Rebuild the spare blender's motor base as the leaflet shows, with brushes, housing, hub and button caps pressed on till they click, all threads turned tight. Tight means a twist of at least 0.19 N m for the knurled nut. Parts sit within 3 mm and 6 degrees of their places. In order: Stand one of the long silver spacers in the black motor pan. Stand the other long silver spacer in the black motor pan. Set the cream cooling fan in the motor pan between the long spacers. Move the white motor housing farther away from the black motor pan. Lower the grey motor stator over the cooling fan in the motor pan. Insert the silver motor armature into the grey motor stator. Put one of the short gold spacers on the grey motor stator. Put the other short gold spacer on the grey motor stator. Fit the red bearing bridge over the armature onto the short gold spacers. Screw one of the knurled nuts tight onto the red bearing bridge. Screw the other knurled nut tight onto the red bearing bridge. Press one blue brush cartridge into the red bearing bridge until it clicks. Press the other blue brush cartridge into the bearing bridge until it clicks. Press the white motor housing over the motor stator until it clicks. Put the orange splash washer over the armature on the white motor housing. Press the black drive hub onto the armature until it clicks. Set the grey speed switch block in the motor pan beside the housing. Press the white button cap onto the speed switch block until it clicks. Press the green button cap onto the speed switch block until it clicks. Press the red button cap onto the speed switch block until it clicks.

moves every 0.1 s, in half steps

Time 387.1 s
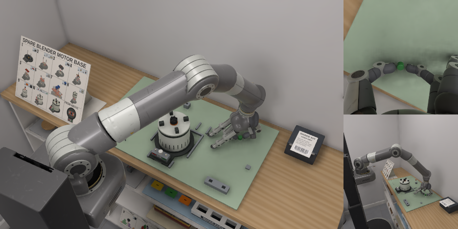C547 R567794491498600509401500484021t500477658i530623658m500521660r470622659e513660435

Rm500496500
Rt500503500m500496500
Rt500503500m500496500
Rt500503500m500499500
Rt500501499i500500499m500496498r500502498
Rt500504497i500497503m500490495r500498502
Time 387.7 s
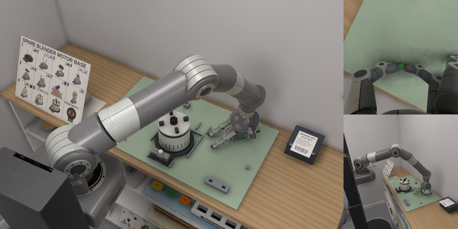C547 R567794491498600509401500484014t500480658i530621660m500517660r470621660e513660435

Rt500507495i500493505m500485492r500494505
Ri500492506m500487493r500492506
Rt500509496m500486494r500492506
Ri500492506r500494504
hold
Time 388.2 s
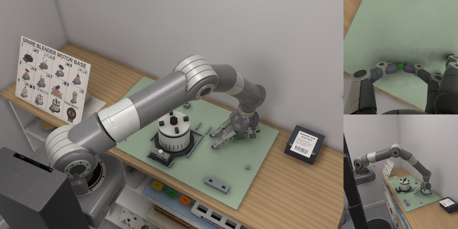C547 R566794491498600509401499484011t500481657i530617664m500515660r470610669e513660435

Ri500492506m500486493r500498501
hold
R504500500
R504494500i500492505m500486492
R502476499
R499452498i500492505
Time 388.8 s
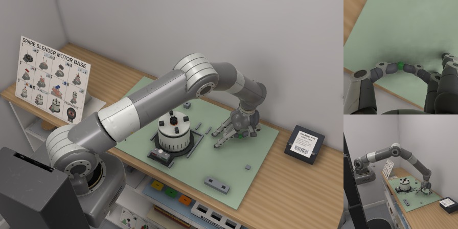C547 R567790491498600509401499484011t500481657i530608670m500515660r470603673e513658435

R488422496499498498500i500492505
R470400488500496500500i500492505
R448394481500496500500
R428402473500496500500
R412416469498494501500
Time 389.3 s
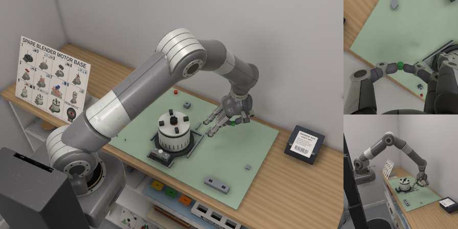C547 R554765487499600509402501480011t500481657i530600675m500515660r470603673e503634428

R401428464499494503500
R394442462499494503500
R389454460499494503500
R384468457499494503500
R382480456499494503500
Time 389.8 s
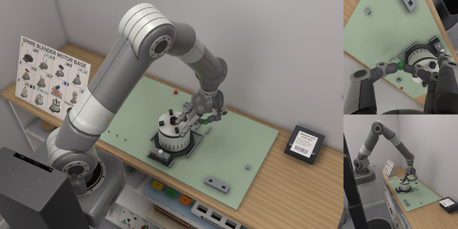C547 R524752476499600509403501475011t500481657i530599675m500515660r470603673e484612418

R382498456499494503500
R382516458499494503500
R389540460499492503500e467484508
R401562464499492503500
R421580471
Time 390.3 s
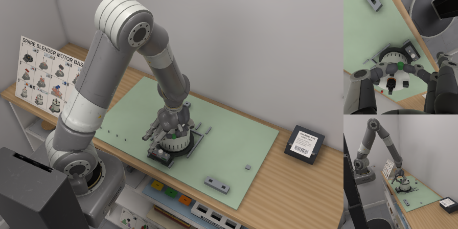C547 R495762465498600509405501469011t500481657i530599675m500515659r470603673e473605418

R448588481499496503500
R471582490
R485566495
R492546496
R497528499
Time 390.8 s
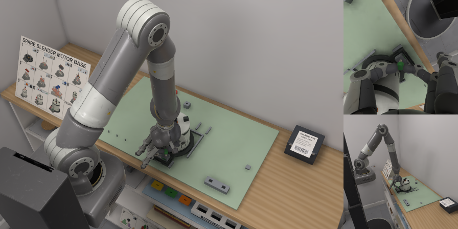C547 R488780462497600508405499468011t500481657i530599675m500515659r470603673e481615432

R500514500
hold
R500500500
hold
hold
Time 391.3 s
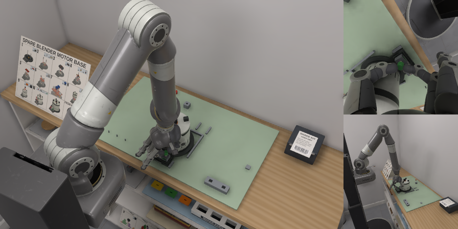C547 R489781463497600508405500468011t500481658i530599675m500515659r470603673e482616433

hold
hold
hold
hold
hold
R500502500
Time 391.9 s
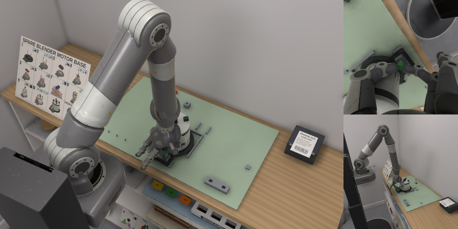C547 R489781463497600508405500468011t500481658i530599675m500515659r470603673e482616433

R500504500
R500506500
R500506500
R500508500
R500510500
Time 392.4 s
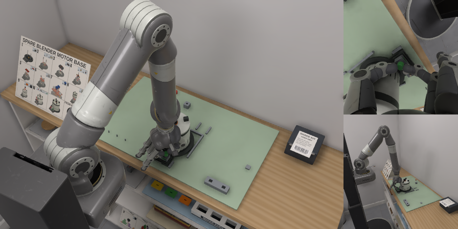C547 R488783463497600508405500467011t500481658i530599675m500515659r470603673e483618435

R500510500t500509495i500500499m500488494r500505497
R501510502
R500510500i500499500
R500512500i500496502m500487494
R500514500
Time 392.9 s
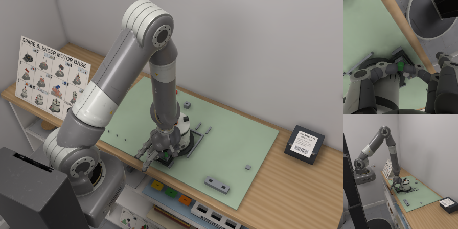C547 R489785463497600508405500468011t500481656i530597676m500516658r470607671e484619436

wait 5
R500506500t500504499m500492498
Rt500501500m500499500
R500504500t500498500m500501500
R500500500t500497500m500502500
R500486500t500496500m500503500
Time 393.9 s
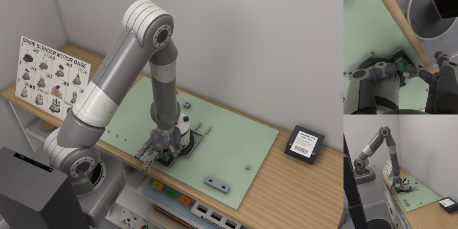C547 R489784463497600508405500468016t500479656i530595676m500519659r470607671e484619436

R500466500
R500440500i500502499m500502500r500501499
R499418503500502500500t500498501i500515491m500502501r500508494
R498398511500510500500i500519489m500502501r500511492
R497388527500518500500t500498502i500519488m500502501r500511492e422438437
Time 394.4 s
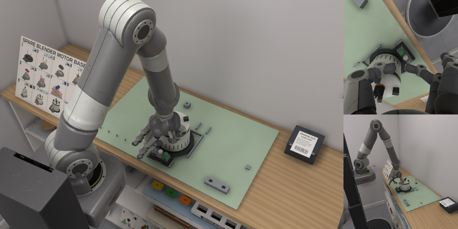C547 R489766464498600509404501471022t500477656i530607670m500521659r470611669e474606422

R495398551501526502500i500516489r500507495e424454466
R494420577501530502500i500511491r500509492e443476495
R497450601499534503500i500507494r500505495
R501474619499536503500r500505496
R505496628500536500500i500503497r500505496
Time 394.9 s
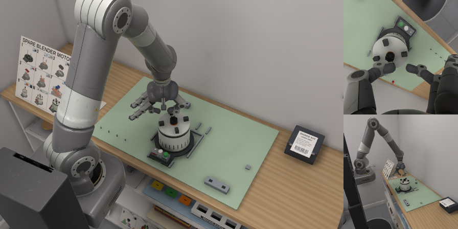C547 R488747490500600509400500503024t500475658i530620661m500522660r470619662e461601424

R509512629500532500500r500508493
R510524626500530500500i500503497r500505496
R514532625502528499500i500503497
R516540624502524499500
R516546620502522499500i500503497
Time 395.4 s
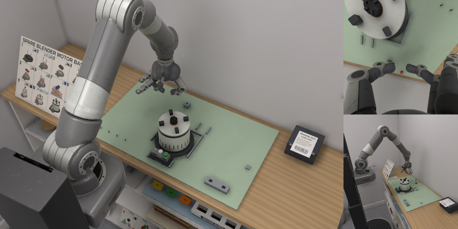C547 R491755524502600507405499530024t500475658i530618663m500522660r470625657e466616448

R519554616501522497500i500506494
R521558614503522497500
R521566609504520499500i500507494
R521572603504518499500
R521578590502514499500i500504497
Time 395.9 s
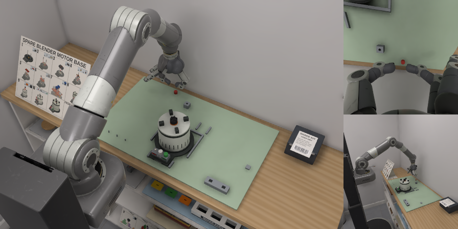C547 R496771551503600507412500547024t500475658i530622659m500522660r470625657e468643471

R517578575502510499500i500503497
R512570551i500501499
R507558530
R504540511504500499500
R503526503
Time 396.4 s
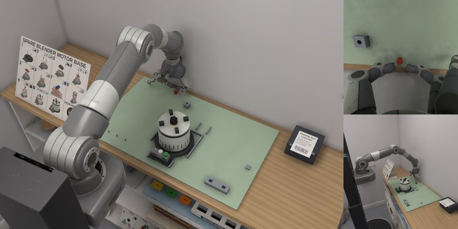C547 R498788564504600507414500551024t500475658i530625657m500522660r470625657e468665481

R503512501
hold
hold
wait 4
R500502500
R502506499
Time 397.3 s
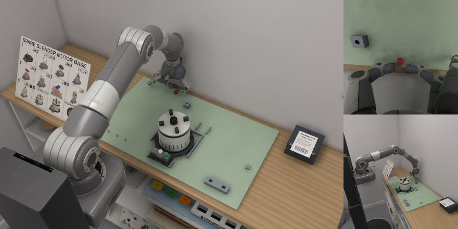C547 R499789564504600508414500551024t500475658i530625657m500522660r470625657e469666481

R502508499
R502508499
R499508498
R499510498
R500510500
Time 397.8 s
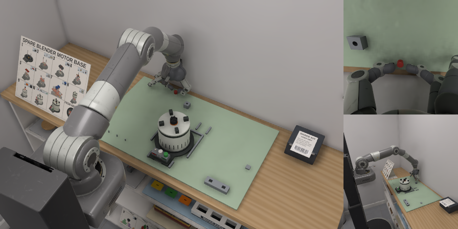C547 R499792564504600507414500551024t500475658i530625657m500522660r470625657e469668481

R500510500
R500508500
R500508500
R500508500
hold
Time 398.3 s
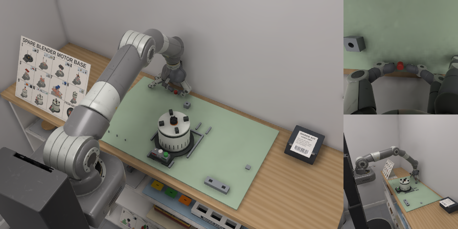C547 R499794564504600507414500551024t500475658i530625657m500522660r470625657e469670481

hold
hold
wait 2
Rt500505500m500495500
hold
hold
